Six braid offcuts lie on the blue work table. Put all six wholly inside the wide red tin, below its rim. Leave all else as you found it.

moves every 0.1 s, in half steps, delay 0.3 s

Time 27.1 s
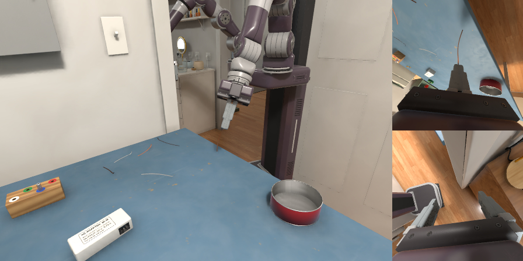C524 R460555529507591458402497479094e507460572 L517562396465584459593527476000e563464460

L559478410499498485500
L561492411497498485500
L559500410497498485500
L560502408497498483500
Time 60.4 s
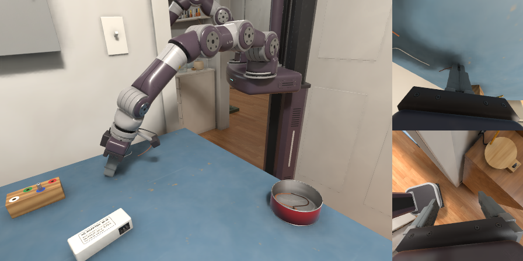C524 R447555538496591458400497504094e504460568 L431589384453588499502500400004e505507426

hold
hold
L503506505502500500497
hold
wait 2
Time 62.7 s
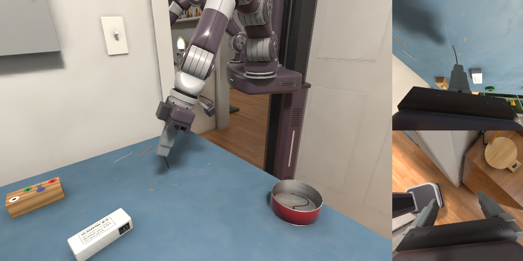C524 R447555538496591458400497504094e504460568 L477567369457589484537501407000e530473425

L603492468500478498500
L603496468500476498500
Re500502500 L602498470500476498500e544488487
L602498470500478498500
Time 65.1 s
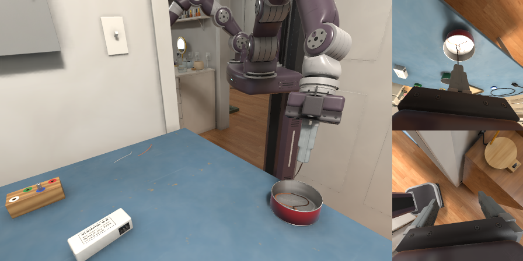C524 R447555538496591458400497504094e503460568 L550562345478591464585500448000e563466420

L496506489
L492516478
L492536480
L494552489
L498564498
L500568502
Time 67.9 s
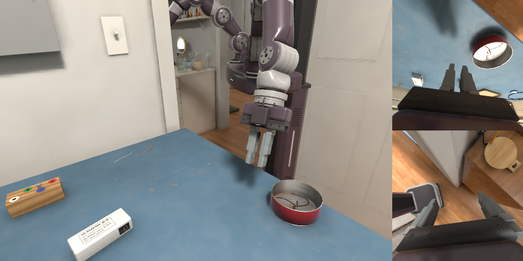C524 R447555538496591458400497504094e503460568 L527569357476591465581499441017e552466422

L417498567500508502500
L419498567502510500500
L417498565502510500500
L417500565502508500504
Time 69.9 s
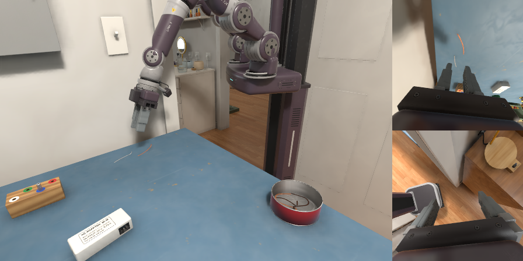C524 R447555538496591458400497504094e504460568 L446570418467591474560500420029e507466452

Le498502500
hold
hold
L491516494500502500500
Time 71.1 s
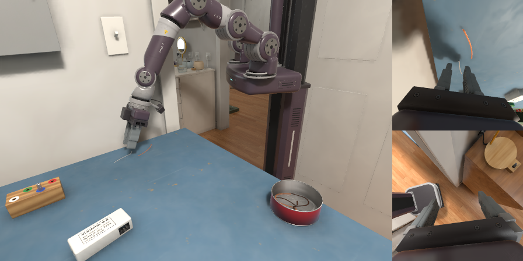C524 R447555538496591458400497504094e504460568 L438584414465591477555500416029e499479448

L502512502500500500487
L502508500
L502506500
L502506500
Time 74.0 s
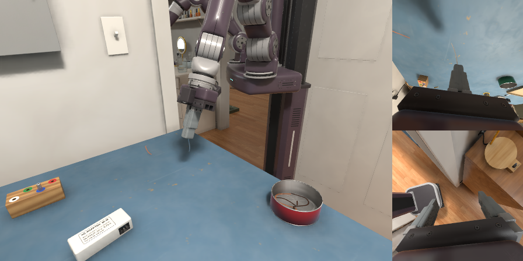C524 R447555538496591458400497504094e504460568 L492562380470591470570500429000e533457434

L595498444500490500500
L595498444498490500500
L597500446498490498500
L597500445500488498500
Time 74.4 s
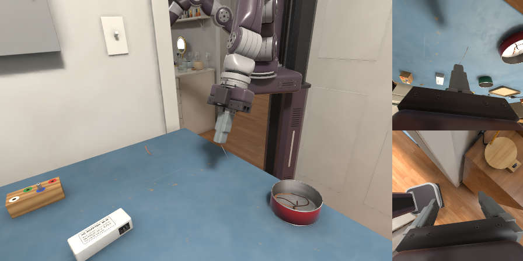C524 R447555538496591458400497504094e504460568 L513561368472591469576501435000e544457429

L595498444500488500500
L588498449498490500500
L577498455498490500500
L558498467498490500500
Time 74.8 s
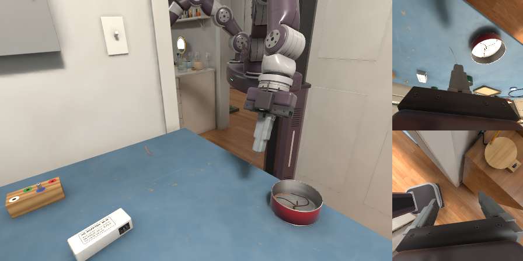C524 R447555538496591458400497504094e504460568 L534561355475591467580501441000e554459423

L537498479498490500500
L520496490
L509498496
L504498499500498500500
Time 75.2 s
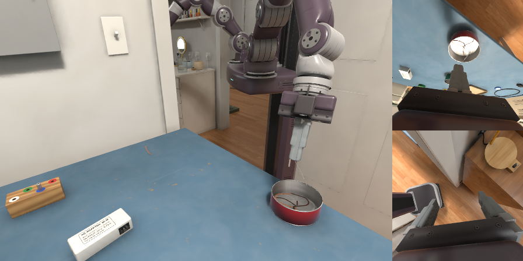C524 R447555538496591458400497504094e504460568 L548561346477591464584501446000e562463419

hold
hold
hold
hold
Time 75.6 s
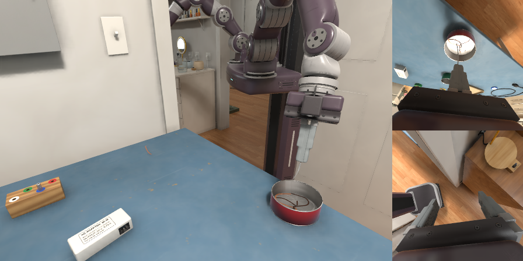C524 R447555538496591458400497504094e504460568 L550561345478591464586500448000e563464418

hold
hold
hold
hold
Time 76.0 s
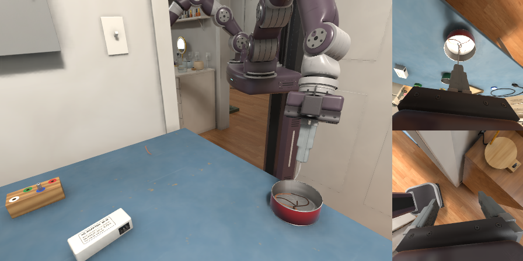C524 R447555538496591458400497504094e504460568 L550561345478591464586500448000e563464418

hold
hold
hold
hold
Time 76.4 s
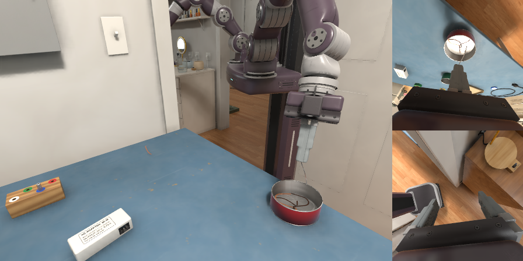C524 R447555538496591458400497504094e504460568 L550561345478591464586500448000e563464418

hold
hold
L495510495
L490524488
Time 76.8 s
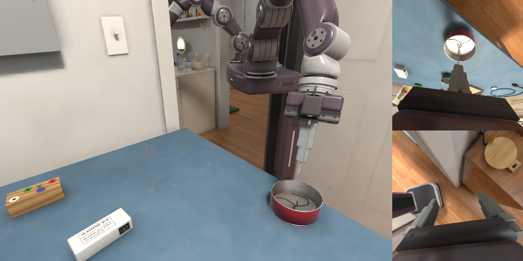C524 R447555538496591458400497504094e504460568 L550561345478591464586500448000e563464418

L492540490
L496554497
L500562502
L502564502
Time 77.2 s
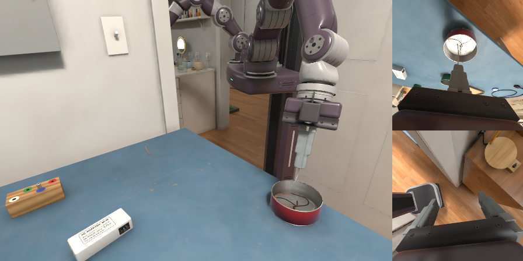C524 R447555538496591458400497504094e504460568 L548565343478591464586500448000e562466416

L502560502
L502550502
L502536502
L502524502498500500514
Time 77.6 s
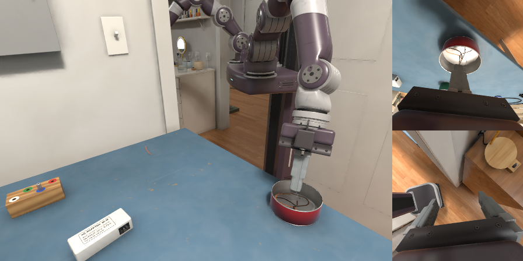C524 R447555538496591458400497504094e504460568 L548579343478591464586501448000e562474411

L504510503
hold
L502498502
hold
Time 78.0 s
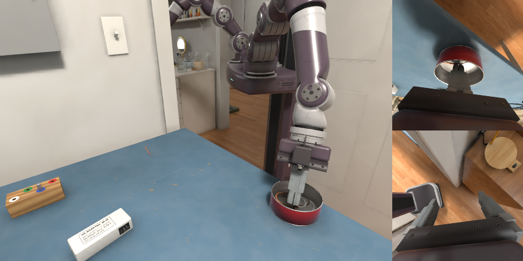C524 R447555538496591458400497504094e504460568 L548587343478591464586500448013e562481407

hold
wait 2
L502476502
L499454504
L492434511500502500500
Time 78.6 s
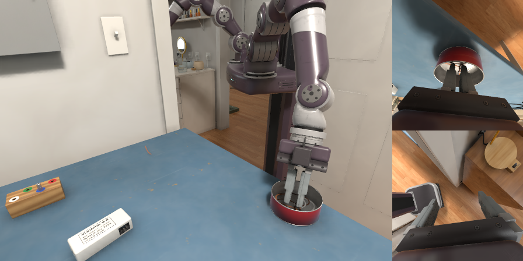C524 R447555538496591458400497504094e504460568 L548587343478591464586500448014e562481407

L479424522502506500500
L461434541502506500500
L443456560500506500500
L432478570500506498500
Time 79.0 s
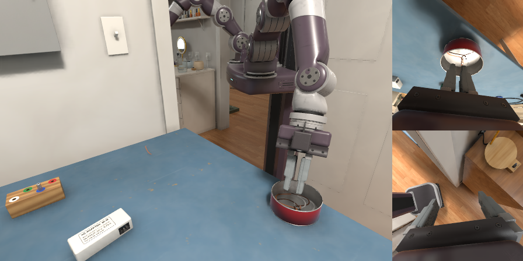C524 R447555538496591458400497504094e504460568 L546577344478590464585500447014e561475411

L430492573502508498503
L428498573502508500500
L429500575502506500504
L429500575500506500500
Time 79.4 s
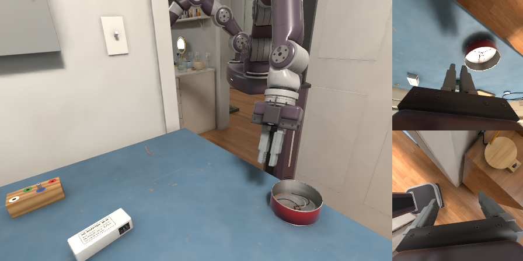C524 R447555538496591458400497504094e504460568 L534569357477591465583499444014e555464419

L429500575500508500500
L429500575502508500500
L429500575502508500504
L430500573
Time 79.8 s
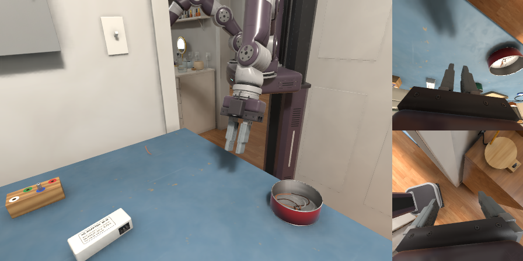C524 R447555538496591458400497504094e504460568 L518569372476591466580499440019e546460427

L428498573502506502503
L427498575502508500500
L430500573500508500500
L430500573500508500500
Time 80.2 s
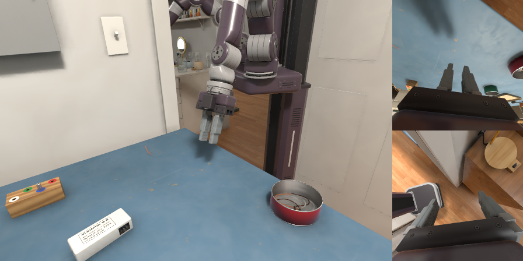C524 R447555538496591458400497504094e504460568 L502569388474591468577499436027e538459437

L430500573502508500500
L428500573502508500500
L428500571
L428498571502506502500
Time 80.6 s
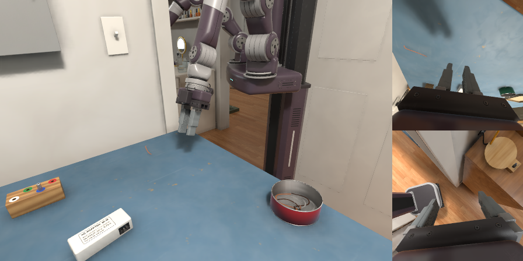C524 R447555538496591458400497504094e504460568 L486570404473591469574499432026e529458445

L429498569502508502500
L436498562500508500500
L446498554500508500500
L462498537
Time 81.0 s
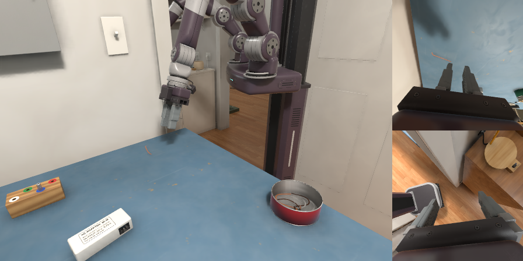C524 R447555538496591458400497504094e504460568 L470570420471591471570500429026e519458452

L477498524502504502500
L489498512502504502500
hold
hold
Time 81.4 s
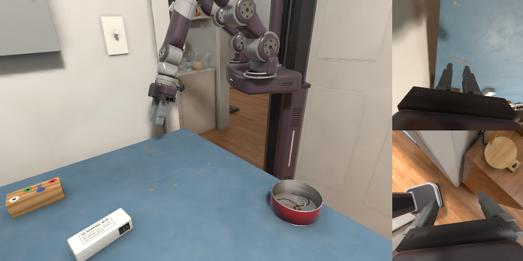C524 R447555538496591458400497504094e504460568 L460570430471592472568499426026e512459459

hold
L497502493498514502500
L495506487495528503500
L494510480495544505500
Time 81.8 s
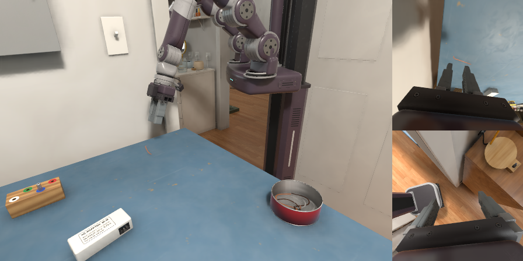C524 R447555538496591458400497504094e504460568 L459570431470591473566500425026e511459459

L495514476493556507500
L496518471491560506500
Re496502499 L495520466491560506500e525548466
L494522462492560500500e501538453
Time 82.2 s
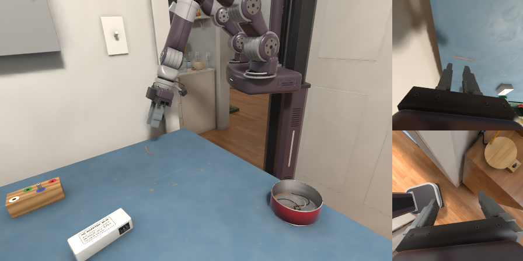C524 R447555538496591458400497504094e504460568 L457572427461590479545498411026e513461456

L492524462493562493500
L495522466495562487500
L500520471497562483500
L502514478499562484500
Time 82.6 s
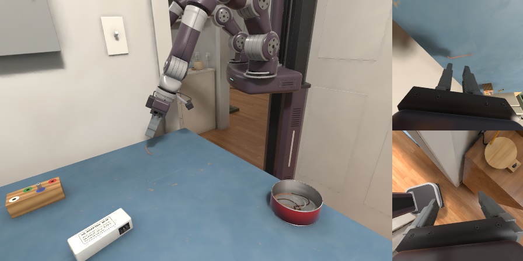C524 R447555538496591458400497504094e504460568 L455577419454589492502492400026e518471449

L503512484501560484500
L504508489505538487500
L504504493506514491500
L502500498505502495500
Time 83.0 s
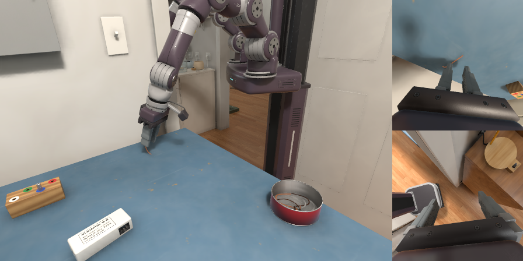C524 R447555538496591458400497504094e504460568 L455582413466594510455494411026e512477438

L502498500
hold
hold
hold
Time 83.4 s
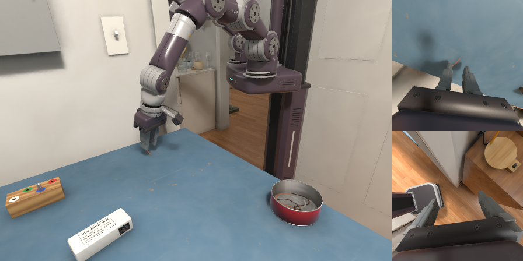C524 R447555538496591458400497504094e504460568 L455583412474595517445500417026e510482434

L499510504
L497520504
L498524502
L500520502500500500495
L502516502
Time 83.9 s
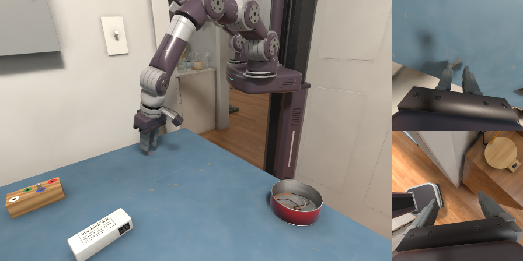C524 R447555538496591458400497504094e504460568 L455585412474595517445500416026e509483434

L502512502500500502486
L502510502
L502508500
hold
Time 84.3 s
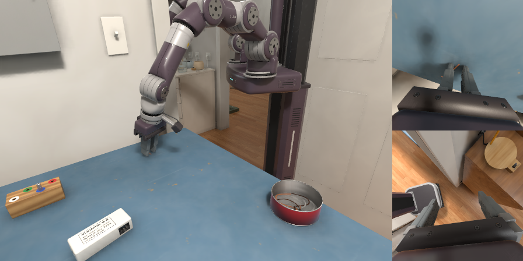C524 R447555538496591458400497504094e504460568 L454589412474595517445501416007e508486433

hold
hold
L502504500500500500497
hold
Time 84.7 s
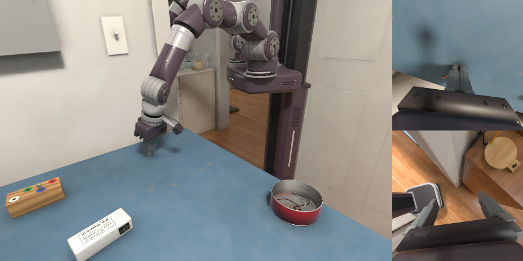C524 R447555538496591458400497504094e504460568 L454590412474595517445500416005e508488433

hold
hold
hold
hold
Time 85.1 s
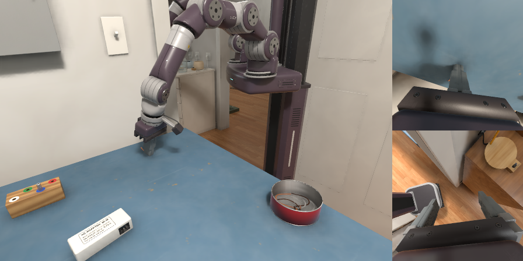C524 R447555538496591458400497504094e503460568 L454590412474595517445500416000e508488433

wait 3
L518494491
L537480479500496500500
L554462466500484500500
L564452458500470502500
L571446451498464502500
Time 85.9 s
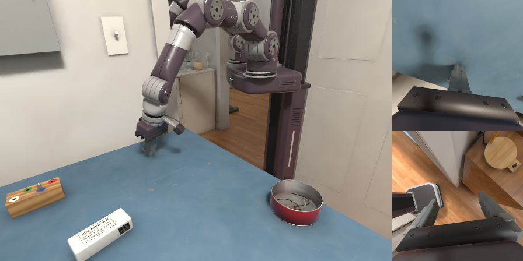C524 R447555538496591458400497504094e503460568 L457590410474595517445500416000e509487432

L576444448498462502500
L576444448500460502500
L578444447500460502500
L578446447500462502500
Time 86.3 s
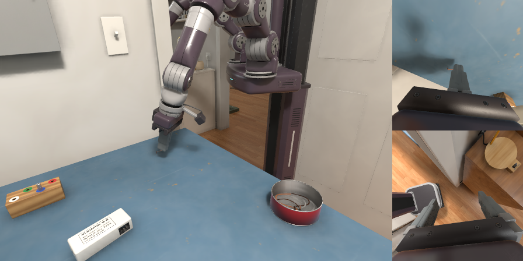C524 R447555538496591458400497504094e504460568 L471580400469595510465498406000e519477430

L578448447500462502500
L581456445500460502500
L585464442500460502500
L588474441500462502500
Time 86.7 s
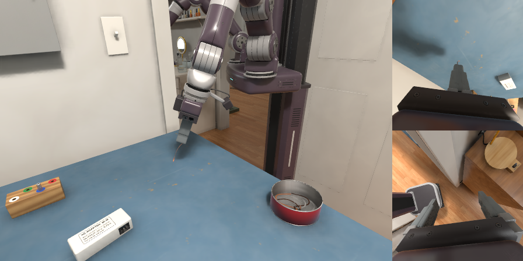C524 R447555538496591458400497504094e503460568 L487568388465594500493498400000e532467430

L590484441500462502500
L592492439498460502500
L593496437498460502500
L592498439500460502500
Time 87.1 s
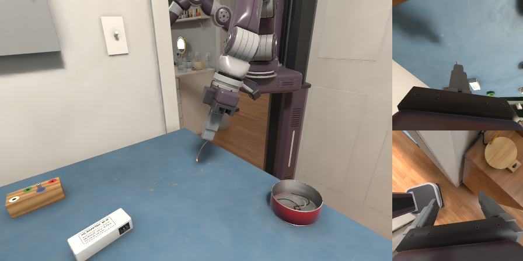C524 R447555538496591458400497504094e503460568 L505562376464593490522498403000e543462429

L592498439500460502500
L592498439498460502500
L592498439498460502500
L587498444498460502500
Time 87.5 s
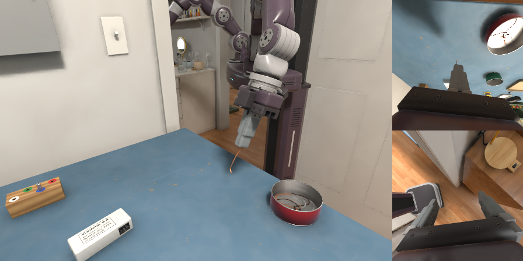C524 R447555538496591458400497504094e503460568 L525562362466592480550499413000e553462425

L578500451498460502500
L557498463498462502500
L537498477500468500500
L521496488500478500500
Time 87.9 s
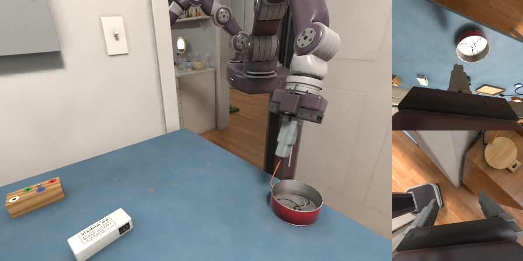C524 R447555538496591458400497504094e503460568 L544562350472591470573500431000e561465421

L511496494498488500500
hold
hold
hold
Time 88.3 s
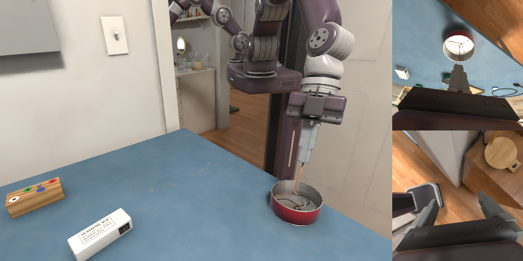C524 R447555538496591458400497504094e503460568 L551561345478591464585500447000e564466419

hold
hold
hold
hold
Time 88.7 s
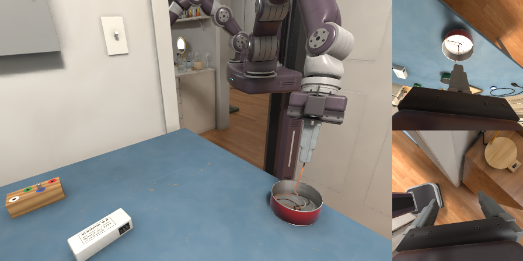C524 R447555538496591458400497504094e503460568 L551561345478591464585500448000e564466419

hold
hold
hold
hold
